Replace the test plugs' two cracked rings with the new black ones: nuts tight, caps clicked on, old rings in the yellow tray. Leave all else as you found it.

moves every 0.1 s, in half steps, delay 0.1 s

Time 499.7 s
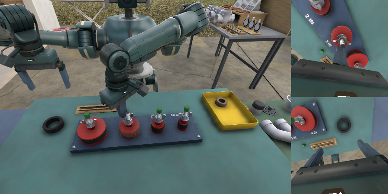C541 R422580351500600500401500490110e365548396 L484598336500600500436500423000e543531381

L491500463
L499500456
L511500457
L512500473
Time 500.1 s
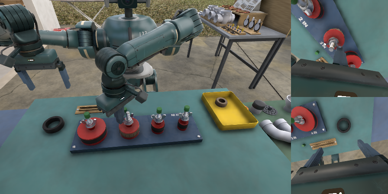C541 R422580351500600500401500490110e365548396 L484598328500600501437500423000e539535379

hold
hold
hold
L529500490500504500500
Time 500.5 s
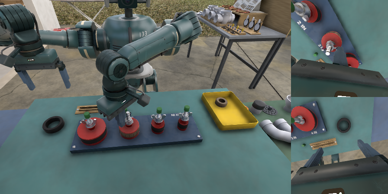C541 R422580351500600500401500490110e365548396 L485598326500600500436500423000e538537378

L555498486500508500500
L564498507500508500500
L552498536500508500500
L526498556498508498500e551466522
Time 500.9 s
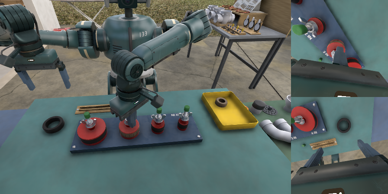C541 R422580351500600500401500490110e365548396 L495598327499600500433500426000e546536379

L495498564500510498500e525468520
L462498549502510500500e491484507
L442498526502510500500e464498497
L438498495502510500500
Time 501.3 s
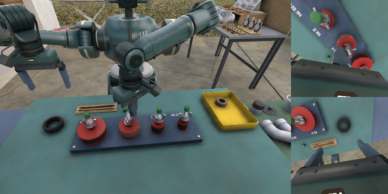C541 R422580351500600500401500490110e365548396 L492597337500600500428500431000e552530382

L446498466500508500500
L472500446500508502500
L503500438500510502500
L536500450500510500500
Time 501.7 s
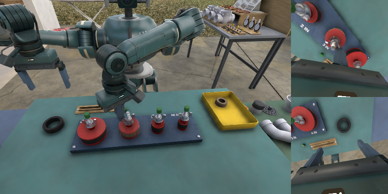C541 R422580351500600500401500490110e365548396 L484597330500600501423500436000e541535379

L556498472498508500500
L562498502498508500500
L554498532498508500500
L528498554500508500500e553468522
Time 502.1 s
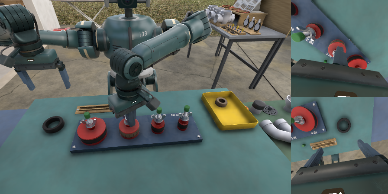C541 R422580351500600500401500490110e365548396 L494597326500600500419500441000e546536378

L497498564500510498500
L466498552500510498500
L444498530502510500500
L438498497502510500500
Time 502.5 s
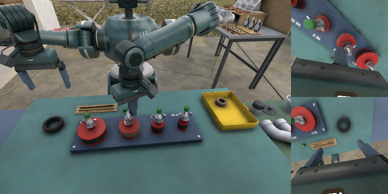C541 R422580351500600500401500490110e365548396 L492596337500600499415500447000e553531382

L446498468502508500500
L470498448502508502500
L501500438500510502500
L534500448498510500500
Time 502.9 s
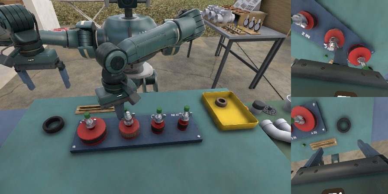C541 R422580351500600500401500490110e365548396 L484596330500600501412501453000e541535379

L556500468498508500500
L562498500498508500500
L554498532500508500500e565474517
L530498552500510500500e555468522
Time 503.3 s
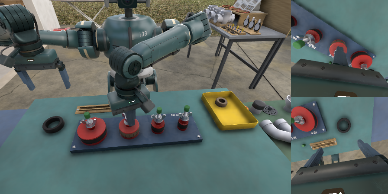C541 R422580351500600500401500490110e365548396 L494596326500600500409500459000e547537378

L500498562500510500500
L466498554500508500500
L444498532502508500500
L438498499502510500500
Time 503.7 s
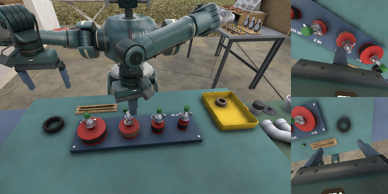C541 R422580351500600500401500490110e365548396 L492595337500600499406500465000e554532382

L446498470500510500500
L470500448500510500500
L499500438500508500500
L532500446500508500500
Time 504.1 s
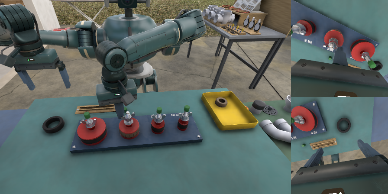C541 R422580351500600500401500490110e365548396 L483595330501600501404501472000e542535379

L555500464498508500500
L562498498498508500500
L556498528500510500500e569476517
L532498552500510500500
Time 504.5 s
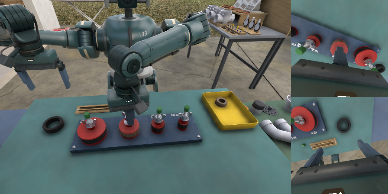C541 R422580351500600500401500490110e365548396 L494595326500600500402500479000e546538378

L501498564500510500500
L470498554500508500500
L447498534502508500500
L440498502502510500500
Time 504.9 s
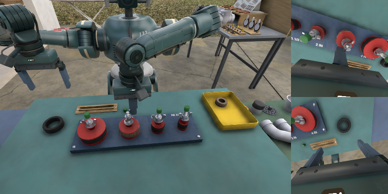C541 R422580351500600500401500490110e365548396 L493594337500600499401500485000e555533381

L442498474502510500500
L466498449500510500500
L497500438500508500500
L530500444498508500500
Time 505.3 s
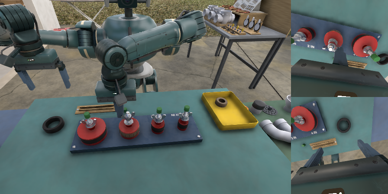C541 R422580351500600500401500490110e365548396 L483594331500600501400500493000e543536378

L553500464498510500500
L562498497500508500500e554490508
L558498526500508500500e567476517
L534498551500510500500
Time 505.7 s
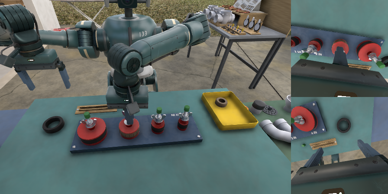C541 R422580351500600500401500490110e365548396 L494594326500600500400500499000e546538378

L507498563500510498500
L474498554500508498500
L447498536500508500500
L437498505502510500500
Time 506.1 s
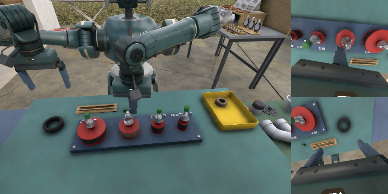C541 R422580351500600500401500490110e365548396 L493593337500600499400500506000e555533381

L443498484502510500500
L475500492
L511500513
L535498517
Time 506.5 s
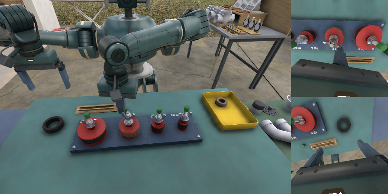C541 R422580351500600500401500490110e365548396 L485593337501600500401501511000e546535379

L537500511500500502540
L522502506500500500540e522492508
L508500503500500500540
L500498500500500500540
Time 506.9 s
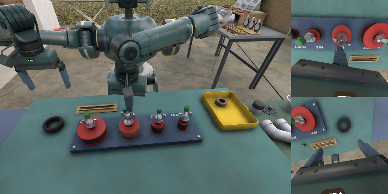C541 R422580351500600500401500490110e365548396 L491593339500600500401500511000e553533381

L500500500500500500540
L500500500500500500540
L500500500500500500540
L500500500500500500540
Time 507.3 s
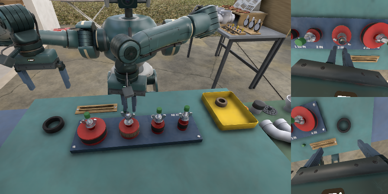C541 R422580351500600500401500490110e365548396 L491593339500600500401500511024e553533381

L500500500500500500535
hold
hold
hold
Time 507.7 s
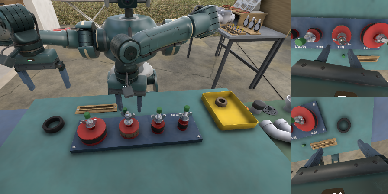C541 R422580351500600500401500490110e365548396 L491593339500600500401500511060e553533381

hold
hold
L497502482500506500500
L496504466500512500500
L497506464500514500500
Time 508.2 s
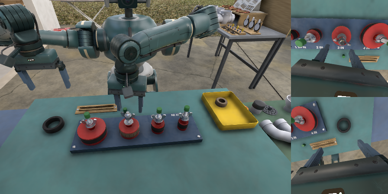C541 R422580351500600500401500490110e365548396 L491593337500600500401500513063e553534380

L498504472500512500500
L499502484500508500500
hold
hold
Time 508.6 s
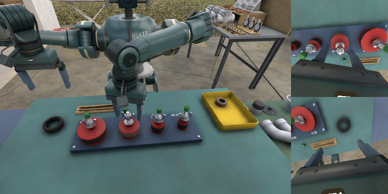C541 R422580351500600500401500490110e365548396 L490594331500600500402500521063e549537378

L500500500500500500460
L500500500500500500460
L500500500500500500460
L500500500500500500460
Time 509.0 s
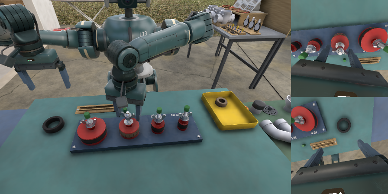C541 R422580351500600500401500490110e365548396 L490594331500600500402500522053e549537378

L502500500500500498490
L502500500500498498490
L502498500500492500490
L502498500500456498500
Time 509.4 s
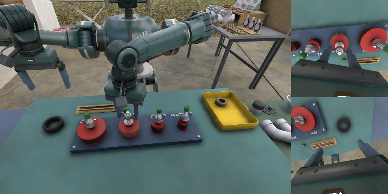C541 R422580351500600500401500490110e365548396 L490594331500600500402500521048e549537378

L502496500500416498500e491482507
L502496500500396500500
L502494500500402498500
L502494498500438498500
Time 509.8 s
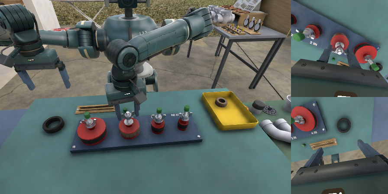C541 R422580351500600500401500490110e365548396 L490594331500600500408500460048e548534379

L502492498
hold
hold
hold
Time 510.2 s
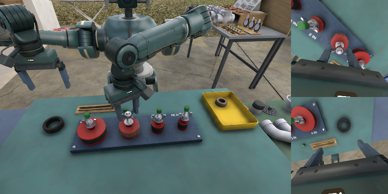C541 R422580351500600500401500490110e365548396 L490593331500600500417500444048e547533380

L500474500
L502448502e493476514
L503440510498504500500
L504448522500510500500
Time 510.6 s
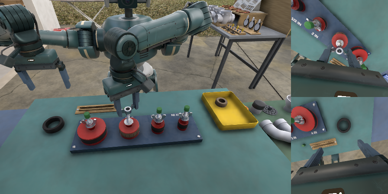C541 R422580351500600500401500490110e365548396 L490585332500600500417500445048e546530381

L511470545500520500500
L515490567500530500500
L518502580502536500500
L516508579502536500500e552484524
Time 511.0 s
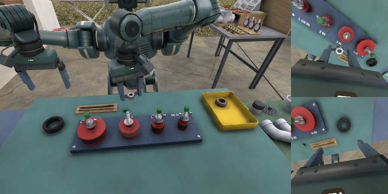C541 R422580351500600500401500490110e365548396 L493580343500600499408500460048e553525386

L516526579502534500500e549490520
L517546575502532500500e545504511
L512570557502526500500e532518500
L507588537500516500500e517526489
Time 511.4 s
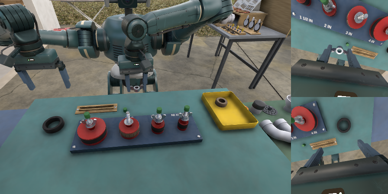C541 R422580351500600500401500490110e365548396 L497588360500600500401500485048e564523390

L503600518500508500500e506534478
L502600506e496536474
L500590502e492534475
L500572500e491532479
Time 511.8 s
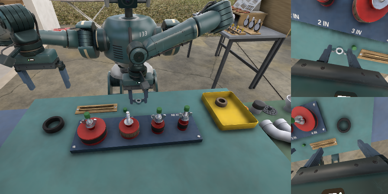C541 R422580351500600500401500490110e365548396 L497609363500600500401500490048e566530386

L500546500e495520488
L502526500e496510494
L500510500e498504498
Le500502500
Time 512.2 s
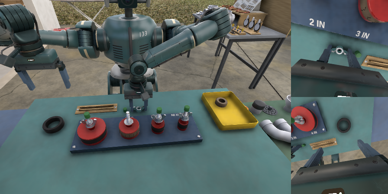C541 R422580351500600500401500490110e365548396 L497618363500600500401500490048e564535383

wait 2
L500502500
L500500500502500500515
hold
L500500500500500500500
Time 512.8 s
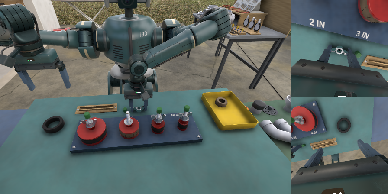C541 R422580351500600500401500490110e365548396 L497618363500600500401500490049e564535383

hold
L500496500
L500472498
L498448494
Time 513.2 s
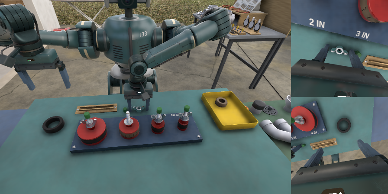C541 R422580351500600500401500490110e365548396 L497618363500600500401500490063e564535383

L494436473
L488440449500500500524e482486501
L483460427e467498490
L480484414e457516479
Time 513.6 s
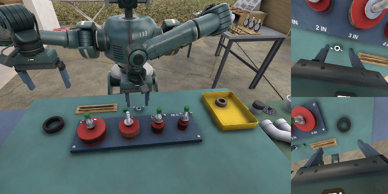C541 R422580351500600500401500490110e365548396 L496605357500600500401500490065e564531384

L481498408e452528472
L480502412e450530474
L483502429
L490502451
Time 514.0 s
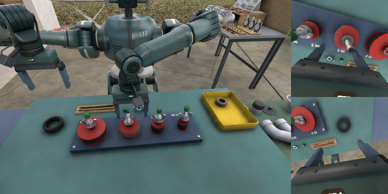C541 R422580351500600500401500490110e365548396 L492603338500600501401500490087e554536379

L494500473
hold
hold
hold
